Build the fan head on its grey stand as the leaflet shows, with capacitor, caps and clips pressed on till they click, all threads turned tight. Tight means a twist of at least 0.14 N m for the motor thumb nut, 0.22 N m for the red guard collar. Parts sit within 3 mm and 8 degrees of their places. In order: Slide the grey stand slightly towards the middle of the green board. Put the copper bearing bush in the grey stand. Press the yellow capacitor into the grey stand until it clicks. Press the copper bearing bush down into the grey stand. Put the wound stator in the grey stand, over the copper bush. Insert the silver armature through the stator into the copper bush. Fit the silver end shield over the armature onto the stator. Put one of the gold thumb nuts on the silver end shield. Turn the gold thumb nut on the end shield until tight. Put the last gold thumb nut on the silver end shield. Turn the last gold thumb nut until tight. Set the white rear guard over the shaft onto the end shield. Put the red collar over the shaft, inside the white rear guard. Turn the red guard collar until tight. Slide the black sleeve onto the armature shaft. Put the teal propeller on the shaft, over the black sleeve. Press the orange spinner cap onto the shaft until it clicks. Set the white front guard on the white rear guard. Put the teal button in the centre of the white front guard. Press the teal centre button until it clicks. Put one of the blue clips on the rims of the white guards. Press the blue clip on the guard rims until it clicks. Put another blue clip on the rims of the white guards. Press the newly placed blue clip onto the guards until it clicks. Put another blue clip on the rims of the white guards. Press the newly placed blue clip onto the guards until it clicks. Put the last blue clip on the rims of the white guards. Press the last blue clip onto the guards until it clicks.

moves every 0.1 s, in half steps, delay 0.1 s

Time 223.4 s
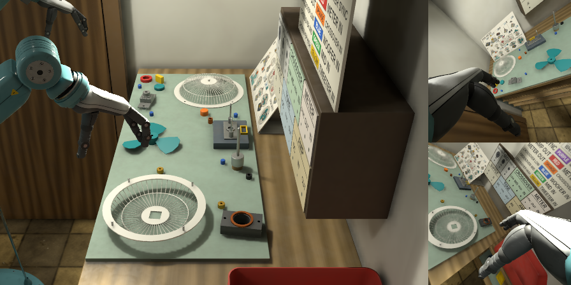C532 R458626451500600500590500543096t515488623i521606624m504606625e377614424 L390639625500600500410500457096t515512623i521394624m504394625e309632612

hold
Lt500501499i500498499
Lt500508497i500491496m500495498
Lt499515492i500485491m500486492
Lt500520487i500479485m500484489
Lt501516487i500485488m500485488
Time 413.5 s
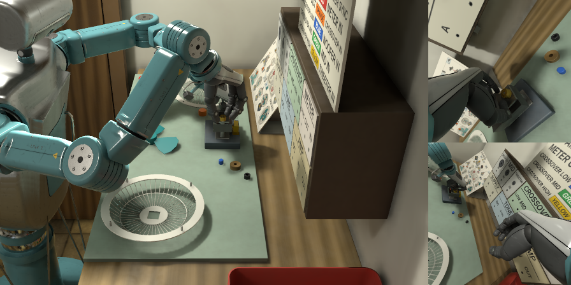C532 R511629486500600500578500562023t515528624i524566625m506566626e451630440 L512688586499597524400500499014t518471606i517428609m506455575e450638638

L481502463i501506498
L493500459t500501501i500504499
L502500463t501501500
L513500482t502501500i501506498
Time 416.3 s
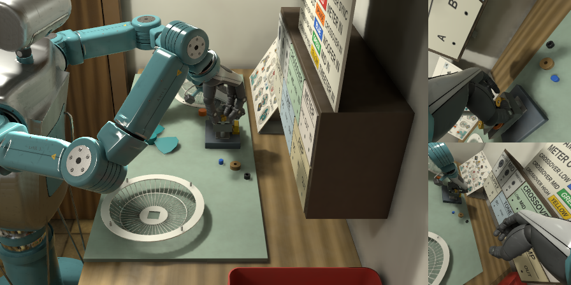C532 R510629485500600501579500562023t515528624i524566625m506566626e451630440 L515688583499597524400499499014t522475607i517434607m506457574e452639634

L482504531t494497499e483494529
L473502496
L477500476i500501500
L483502462i501506499
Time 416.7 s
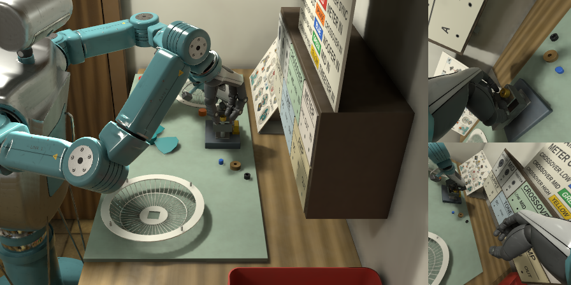C532 R510629486500600500578500562023t515528624i524566625m506566626e451631440 L511688584499597524400499499012t517472606i517432608m506456574e451638637

L493500459t500501500i500502500
L503502462i501503499
L520500481t501500500i501504498
L528498506t501500500
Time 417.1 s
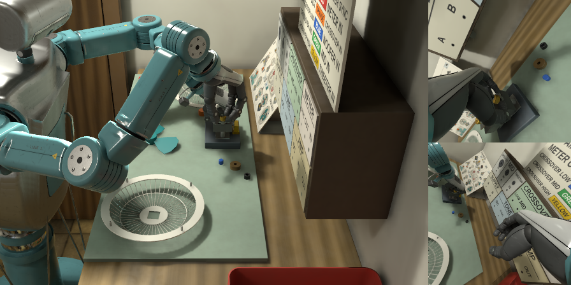C532 R510629486500600500578500562023t515528624i524566625m506566626e451631440 L512688578499597525400499499012t517472606i518434608m506457574e454638631

L520500526i499500500
L510500537
L506500546
L497504547t495499500e482494531
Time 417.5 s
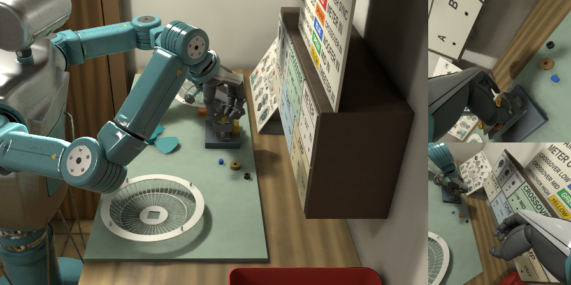C532 R510629485500600501579500562023t515528624i524566625m506566626e451631440 L515688582499597524400499500014t525474607i517434608m506457574e452639634

L481506537t491498500
L477502507t492497499
L480500479t498499499i500501500
L488500463493500499500
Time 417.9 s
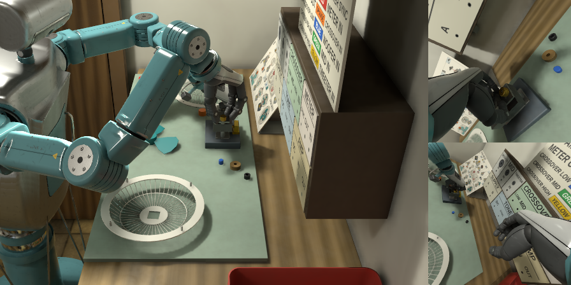C532 R510629486500600500578500562023t515528624i524566625m506566626e451631440 L511688584499597524400499499012t516472606i517434608m506457574e451638637

L499500458479500499500t501500500
L504502473470500499500
L509502509466500499500
L512502528472488498500
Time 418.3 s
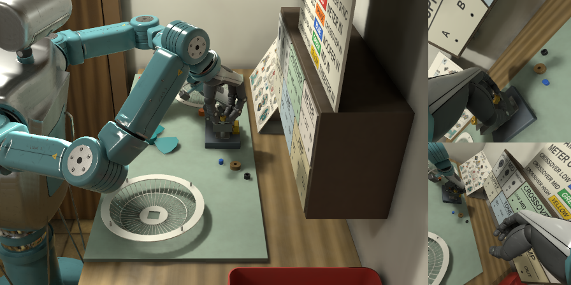C532 R510629486500600500578500562023t515528624i524566625m506566626e451631440 L512689579500600506400500499011t517472606i517434608m506457574e449641640

L507502519486464498500
L504500503497458499500
L501498497502476499500e512492483
hold
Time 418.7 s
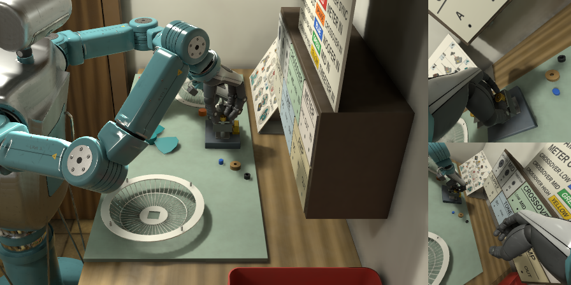C532 R510629486500600500578500562023t515528624i524566625m506566626e451631440 L513689581500600500403500477011t517472606i517434608m506457574e450642639

hold
L500500500
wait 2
L498500501
L496500502t501498500i501503500
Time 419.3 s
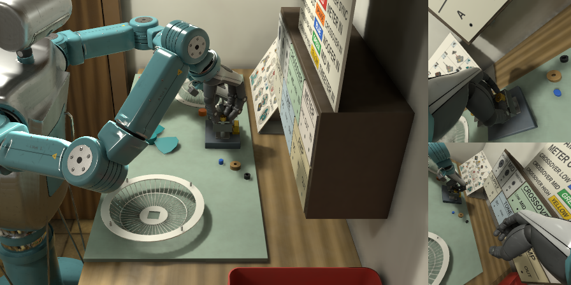C532 R510629486500600500578500562023t515528624i524566625m506566626e451631440 L513689582500600500403500477011t517472606i517434608m506457574e450641639

L496500502500504500500t501496500i501505500
L498500501500508500500i500505500
L500500500500510500500t500497500i500503500
L500500500500510500500t500501500i500501499
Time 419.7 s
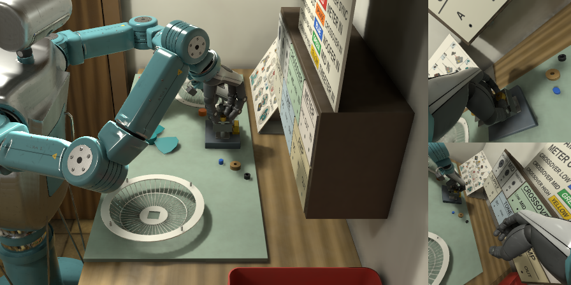C532 R510629486500600500578500562023t515528624i524566625m506566626e451631440 L513689582500600500402500481006t518468607i518438608m506457574e449641640

L500500500500508500500t501493496i502510495m500500499
L500500500500512500500t502483490i504519488m500500497
L499500498500528500500t503476485i506524483m500500497
L501500497500546500500i505523484m500500497
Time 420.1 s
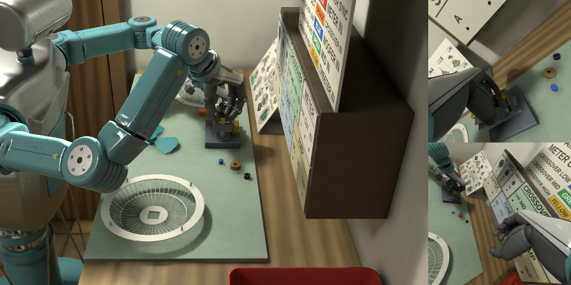C532 R510629486500600500578500562023t515528624i524566625m506566626e451631440 L513689582500600501400500493005t519467606i518439608m506457571e447642642

L501500497498554501500t502476485i506525483m500500497
L500500496500556500500m500500497
L500500496500556500500t500476484i506525482m500500497e486498516
L500500496500552500500
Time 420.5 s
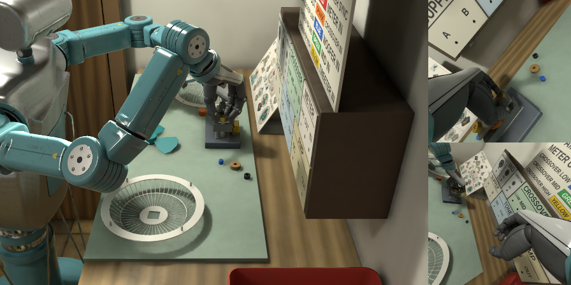C532 R510629486500600500578500562023t515528624i524566625m506566626e451631440 L513689582500600500405500532004t521467606i518439609m506456568e444642647

L500500496500534500500i506525481m500500497
hold
hold
Lm500499498
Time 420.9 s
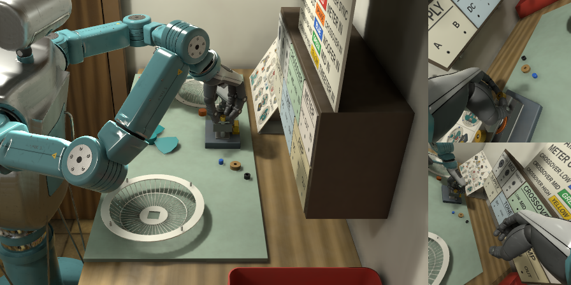C532 R510629486500600500578500562023t515528624i524566625m506566626e451630440 L513689582500600500411500545004t521467607i518439609m506456564e443643648

L500500500500500500500
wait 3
L498500496500498500500t500479487i505523484
L497502495501494502500t499491495i502511494
L497502495501492502500t500501500i500500501
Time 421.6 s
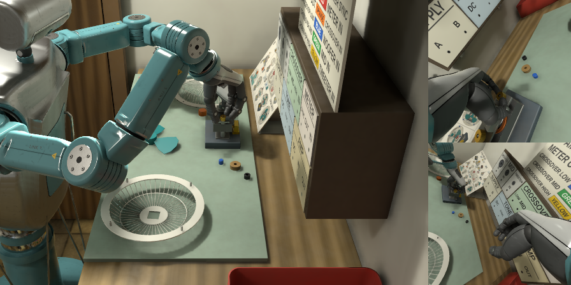C532 R510629486500600500578500562023t515528624i524566625m506566626e451630440 L513688582500600500410500543005t520467607i518439609m506455563e443642648

L497502495500492500500i500499500
L498502496500492500500t501502500i500498500
L499502498500486500500t501502500i500498499
L500500500500462500500t500504500i499496500
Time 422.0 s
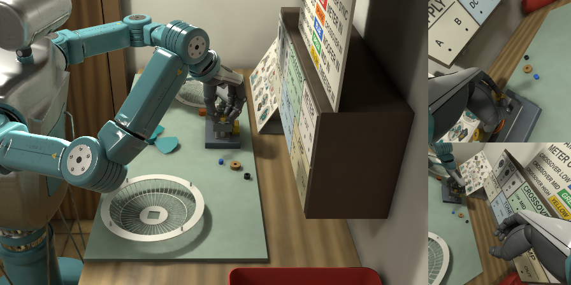C532 R510629486500600500578500562023t515528624i524566625m506566626e451630440 L513689582500600500407500536008t521469607i518436609m506455563e444643647

L498500501500434500500
L498500501500420500500t499502500i500498500m500501504
L500500500500424500500t498500500i500500499m500501507e530490458
L500498500500452500500
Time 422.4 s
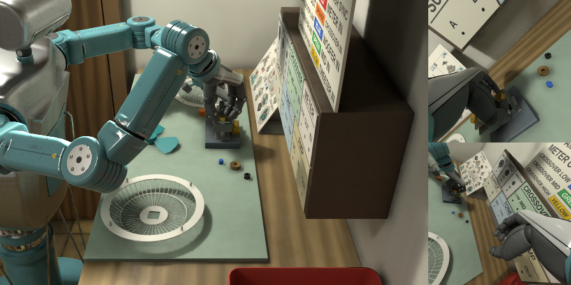C532 R510629486500600500578500562023t515528624i524566625m506566626e451630440 L512689582499600500401499485012t520472607i517434609m506457567e448642640

Lt498500500m500500505
L501500502500496500500m500500504
Lm500500503
Lm500500502
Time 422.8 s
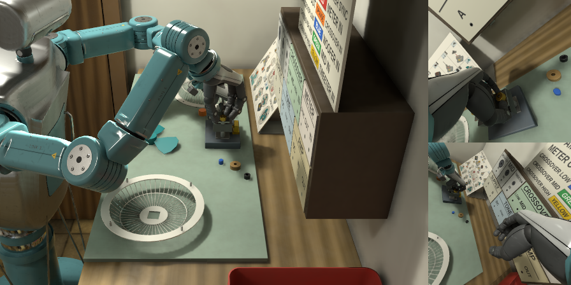C532 R510629486500600500578500562023t515528624i524566625m506566626e451630440 L513689582500600500403500477012t518472607i517434608m506457573e449641639

hold
Lt500497500i501503500
Lt500495500i501505500
Li501505500
Li500505500
Lt500498498i500504498
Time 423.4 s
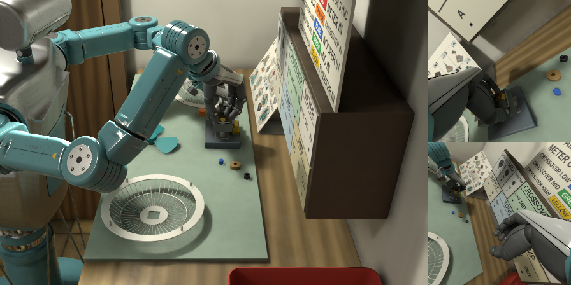C532 R510629486500600500578500562023t515528624i524566625m506566626e451630440 L513689582500600500403500477006t518468607i518438609m506457574e449641639

Lt501488493i502513492m500500498
Lt503479487i505521485m500500497
Lt503476485i505523483m500500497
L499500498500502500500t503475484i506525482m500500497
L499500498500510500500m500500497
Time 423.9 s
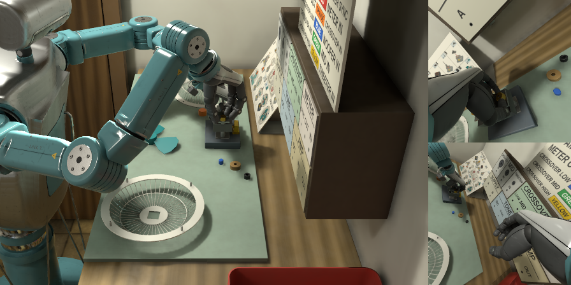C532 R510629486500600500578500562023t515528624i524566625m506566626e451630440 L513689582500600500403500477005t518467606i518439608m506457570e449641639

L500500500500520500500m500500497
L500500500500524500500m500500497
L500500500500524500500
L501500497500524500500m500500497
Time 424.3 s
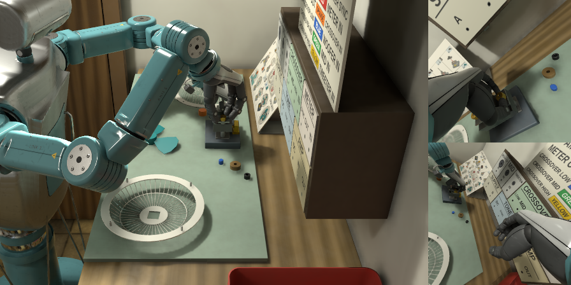C532 R510629486500600500578500562023t515528624i524566625m506566626e451630440 L513689582500600500400500493004t520467607i518439609m506457566e447642642

L501502497500524500500
L501502497500526500500
L500502496500524500500m500499498
L500502496500520500500
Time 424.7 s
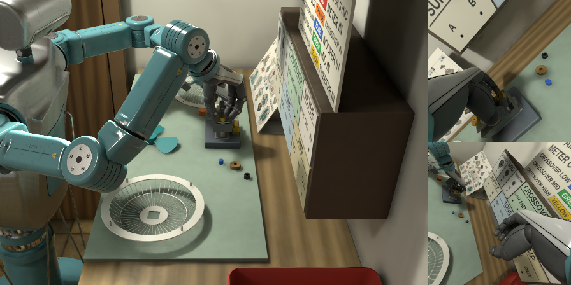C532 R510629486500600500578500562023t515528624i524566625m506566626e451630440 L513689582500600500400500510004t522467607i518439609m506456564e446642645

L500502496500514500500
L500502496500510500500
L500502496498510501500
L500502496498510501500
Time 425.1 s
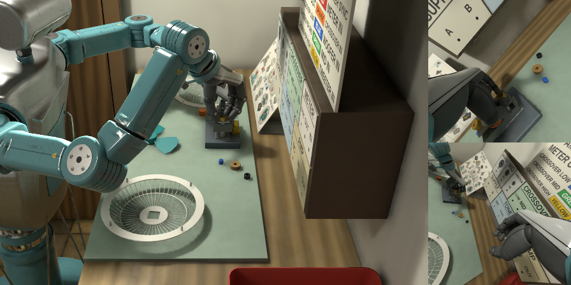C532 R510629486500600500578500562023t515528624i524566625m506566626e451630440 L513689582500600500402500517005t522467607i518439609m506456563e445642646

L499502494500510500500
L499502494500510500500
L499502494500510500500
L499502494500510500500t497476483i506526480m500499500
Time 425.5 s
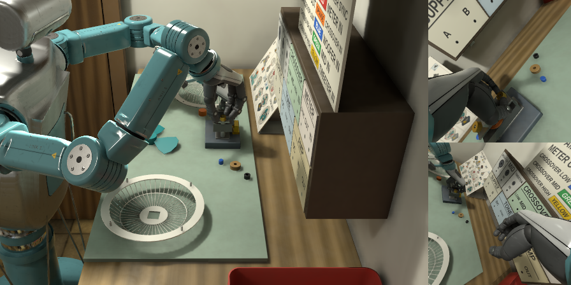C532 R510629486500600500578500562023t515528624i524566625m506566626e451630440 L513689582500600500403500523005t523467607i518439609m506456563e444643646

L499502494500510500500
L499502494501510502500
L497502495501512502500
L499502494500516500500
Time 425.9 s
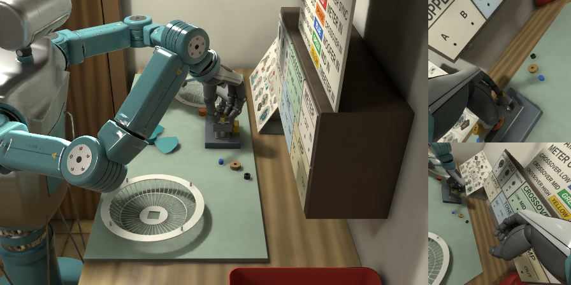C532 R510629486500600500578500562023t515528624i524566625m506566626e451630440 L513689582500600500404500529005t523467607i518439609m506455563e444643647

L499502494498522501500
L499502494498526501500e497496504
L497502495500526500500
L497502495500518500500
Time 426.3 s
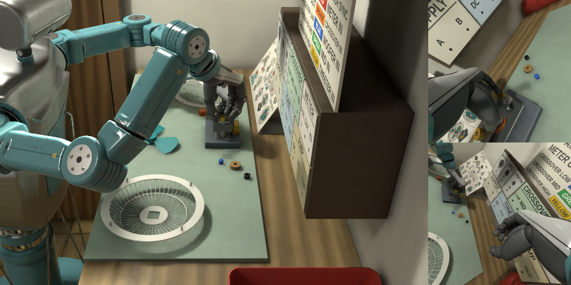C532 R510629486500600500578500562023t515528624i524566625m506566626e451630440 L513689582500600500410500544005t523467607i518439609m506455563e443642648

hold
Lt495476483i506526479
hold
L500500500500500500500
hold
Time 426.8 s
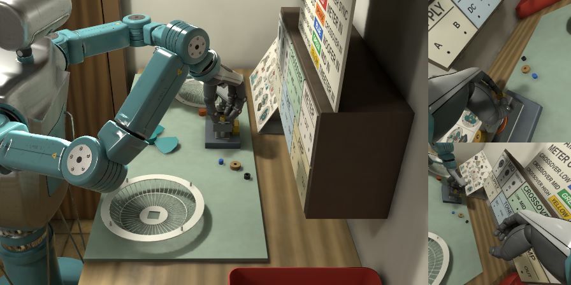C532 R510629486500600500578500562023t515528624i524566625m506566626e451630440 L513689582500600499411501546005t522467607i518439609m506455563e443643648

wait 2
Lt496479486i505524482
Lt497491495i502511494
Lt500501500i500500501
Li500499500
Lt500502500i500498500
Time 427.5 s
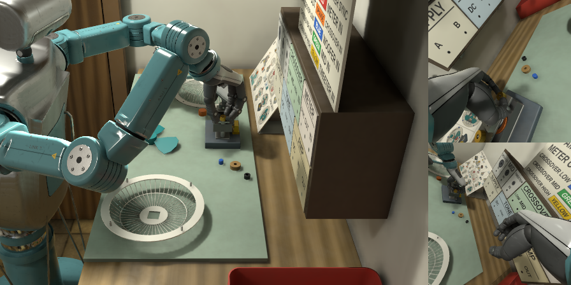C532 R510629486500600500578500562023t515528624i524566625m506566626e451630440 L513688582501600499411501546007t522468607i518438610m506455563e443643648

Lt500502500i500498499
L500500500t499504499i499495499m500500501
Lt497504500m500501505
Lt496502500i500498499m500500506
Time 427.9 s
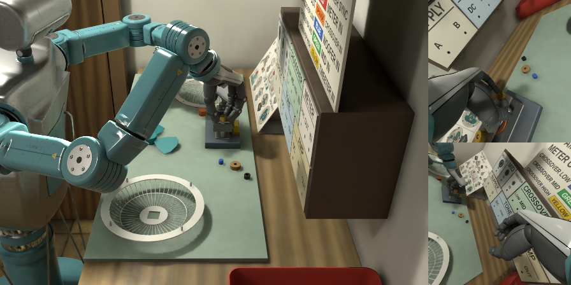C532 R510629486500600500578500562023t515528624i524566625m506566626e451630440 L513688582500600500411501546013t521472606i517433608m506455565e443643648

Lm500500506
Li500501500m500500505
L499496498t499500500i500501500m500501505
L498490496501502502500
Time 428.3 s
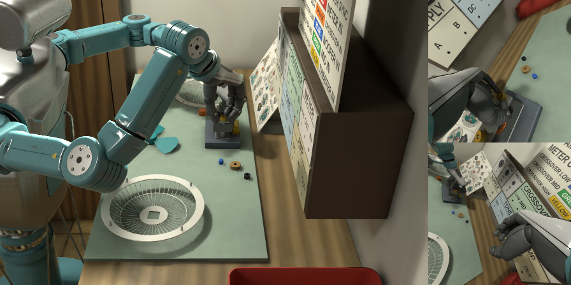C532 R510629486500600500578500562023t515528624i524566625m506566626e451630440 L513688582500600500411501546013t518473607i517433608m506456572e443643648

L498478496
L499468498
L499470498
L500478500
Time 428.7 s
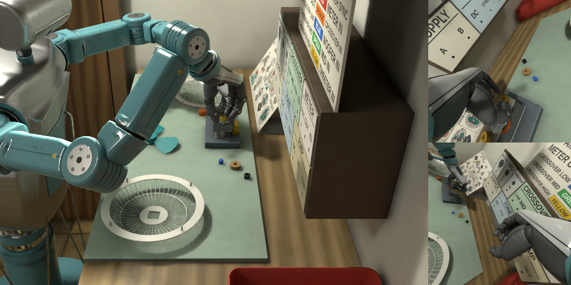C532 R510629486500600500578500562023t515528624i524566625m506566626e451630440 L513683582500600500412500547013t518473607i517434608m506456574e443640647

L500488500
hold
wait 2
Rt500497501i499504502m500498499
Rt500487502i498516503m499487489
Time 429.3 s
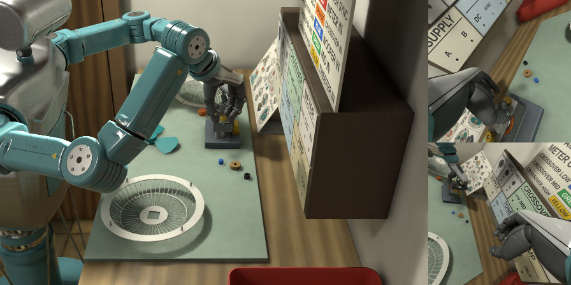C532 R510629486500600500578500562024t515527624i524567625m506566625e451630440 L513681582500600500412500547013t518473607i517434608m506456574e443640647

Rt500473501i495528501m499478471
Rt500467498i495531497m500482459
Rt501474497i494522496m501492467
Ri496511497m501500481
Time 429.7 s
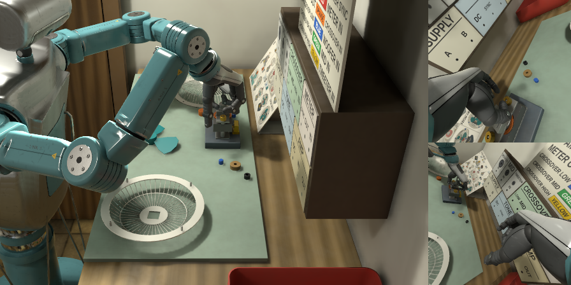C532 R510629486500600500578500562058t515497625i519599626m506543588e451630440 L513681582500600500412500547013t518473607i517434608m506456574e443640647

Ri497503499m500500491
Rm500500496
Rt499505501i499499500m500500498 Lt499501500i500498500
R496506497t500510501i500494501 L495502494500498500500t499507501i499493500
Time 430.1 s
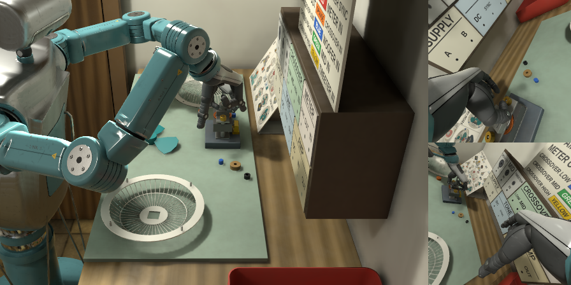C532 R510629486500600500578500562070t516489623i515604624m506543575e451630440 L513681582500600500412500547013t518473607i517434608m506456574e443640647

R489516492501504502500t500514500i500489501 L486502485498496501500t498512501i498488500
R477532485502510504500t500512497i500490500 L470504468496490502500t497516508i498485508
R464548478504516503500t500510491i500493498 L457506450495486503500t498511508
R453564470506522504500t500505493i500492490 L442508435493482504500
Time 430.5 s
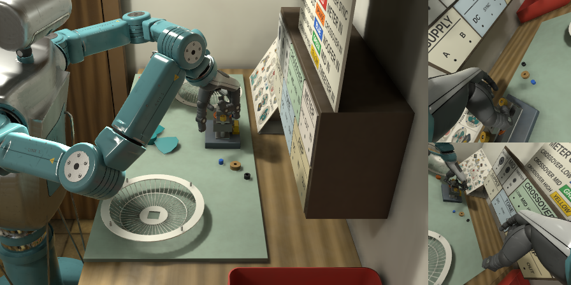C532 R507634484499600501581500558047t516505623i515591626m506544574e448636434 L508682577499600498409500542034t515487612i515419613m506456574e444640647

R446576465507524505500t500502495i500495492 L433508426492478502500t499502502e518496478
R442580462507526505500t500502498i500498496 L429508422490478503500
R441580463509526504500t498501499i500501500 L426508421490478503500t501500500
R442580465509526504500t497500499i500500498 L426510421490476503500
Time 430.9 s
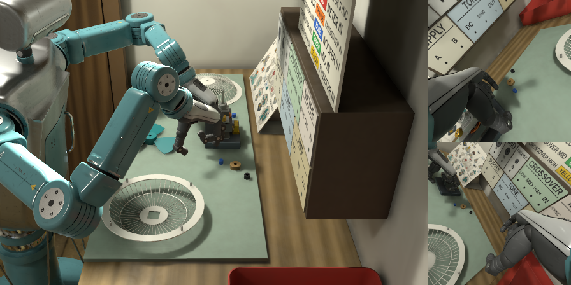C532 R495650477497600507591500542039t516510616i515585618m506544574e434648420 L494684561498600492404500528039t514490616i515416616m506456574e448640641

R442580465508526503500t500499500 L428510420490476503500
R441582463508526503500t501499500 L428510420490476503500
R441582463508526503500e385486446 L426510421490478503500e536504417
R441580463508526503500 L432510427492480502500e532504412
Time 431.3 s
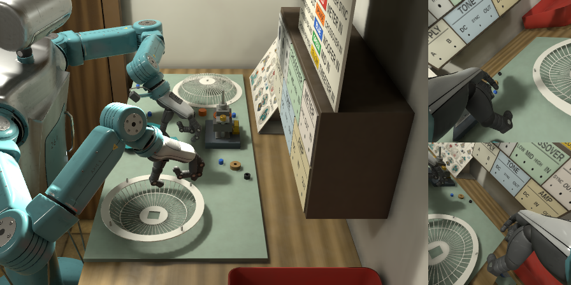C532 R483668469498599513597499523039t515509616i515584616m506544574e412650407 L478686544499599484401500511039t515490615i515416616m506456574e456642625

R441578463508526503500 L441510438491482500500e524508418
R447574466508522503500 L460514457494488501500
R457564473507518501500 L482518478498494501500
R471548483504512500500 L495514494
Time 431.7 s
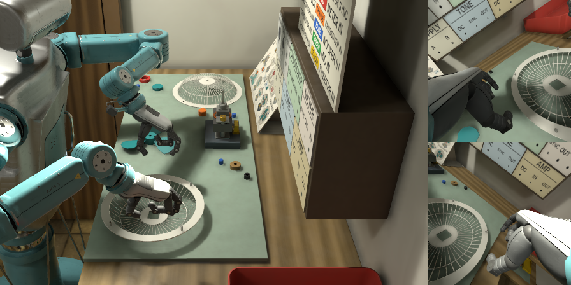C532 R471684462499598519600500506040t515509616i515584616m506544574e390638403 L467688532500598480400500500039t515490615i515416616m506456574e460644613

R485532492503506501500
R496516497
hold
R500500500
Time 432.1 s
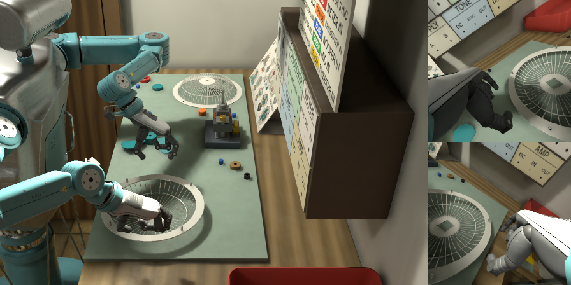C532 R468690461500598521600500502040t515509616i515584616m506544574e388635403 L467690532500598480400500499039t515490615i515416616m506456574e460645612

hold
R500500500
hold
L500502500
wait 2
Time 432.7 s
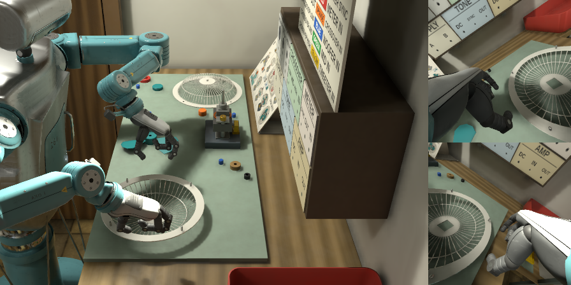C532 R468690461499598521600500502040t515509616i515584616m506544574e388635403 L467690532500598480400500499039t515490615i515416616m506456574e460645612

R500506500 L500506500
R502514499 L502514499
R502528499500502500500 L502528499498500501500
R500542500 L502544499
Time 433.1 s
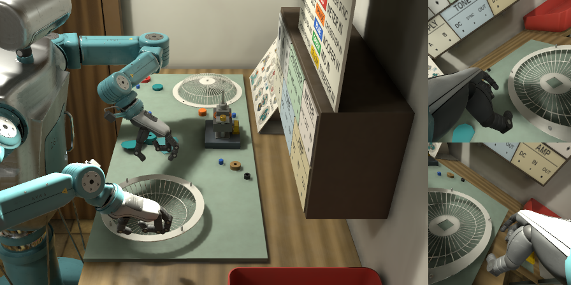C532 R468692461500598521600500502040t515509616i515584616m506544574e388636403 L467692532500598480400500499039t515490615i515416616m506456574e460647613

R500552500 L501552502
R500552500 L500552500e497526499
R500540504 L500542496e499518494
R501526511 L501526488
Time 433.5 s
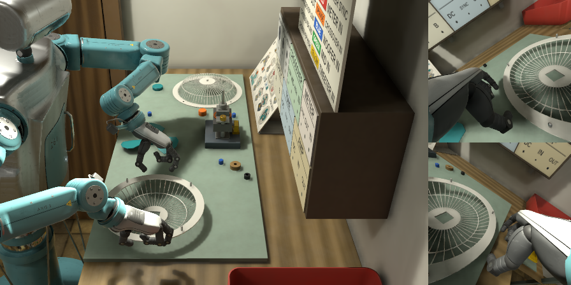C532 R468702461500598521600500501040t515509616i515584616m506544574e391639403 L467702532500598479400500499039t515490615i515416616m506456574e459652613

R501512515 L499512485
R499504516 L501504484
R499500516 L501500484
R500500513 L500498487
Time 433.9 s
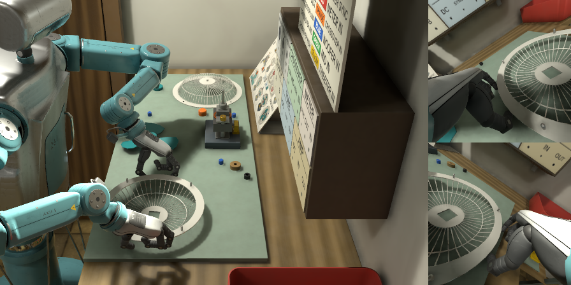C532 R468705464500598521600500501040t515509616i515584616m506544574e393643403 L467705528500598479400500499039t515490615i515416616m506456574e460654609

R500498509 L500500491
hold
L499498498
Lt501501500i501500501
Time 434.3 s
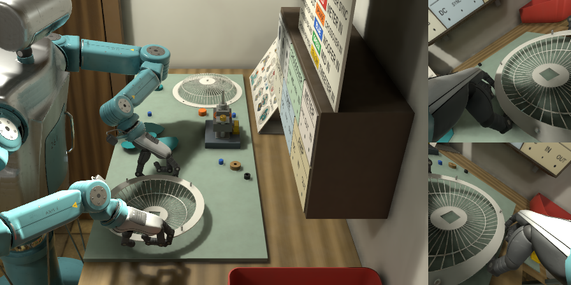C532 R468704465500598521600500501040t514509616i515585616m506544574e394643403 L467705527500598479400500499040t515491615i515416616m506456574e460654608

Ri500499501
R499496503t502500500 L499494498
R499490503 L499488498t501500500
R499474503t502501499 L499474498
R498458501i501500500 L499456498
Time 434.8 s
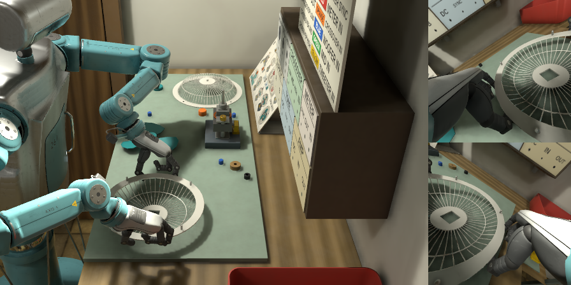C532 R468702465500598521600500501039t514509615i514584617m506544574e393643403 L467702527500598479400500499040t515491615i515415617m506456574e460653608

R500440500 L499440498500500500500e504462500
R501426502t502500500 L499426498e504452495
R500418504 L499416498t501500500e503450496
R500414504i501499499 L500414500i501501499e502452499
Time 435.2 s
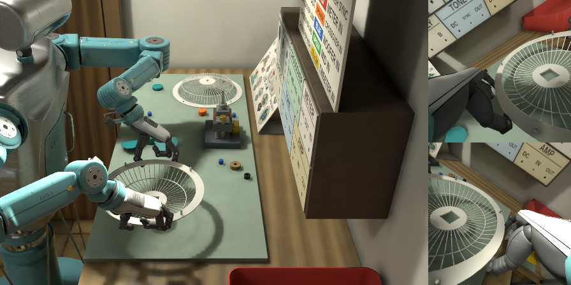C532 R468688465500598521600500501039t515510615i515585617m506544574e392639403 L468688527500598479400500498040t515491615i515415617m506456574e461644608

R505414511t502500500 L504416507e499452507
R510420524 L510420520500500500500
R517430538 L515428535
R525440554500498500500e611552529 L521440550
